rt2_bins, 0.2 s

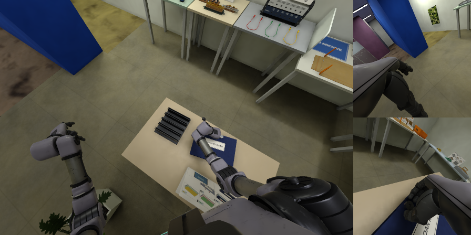R 318 -368 831, 0 0 -100, -39 -92 0, 30, tips 15 25 124, 23 70 125, 5 69 125, -11 40 66, -27 38 60. L 575 432 1112, 14 -6 -99, -92 -39 -11, 96, tips 15 12 123, 26 -105 124, 5 -106 125, -16 -106 122, -40 -102 103. Base. Camera 212 -21 1766, 34 -14 -93, -37 -93 0

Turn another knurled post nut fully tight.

0 128 128 126 128 128 128 196 128 130 128 128 125 128 128 124 128 128 128 128 128 128 128 128 128 128 128 128 128 0 128 128 128 128 128 128 128 128 128 128 128 128 128 128 128 128 128 128
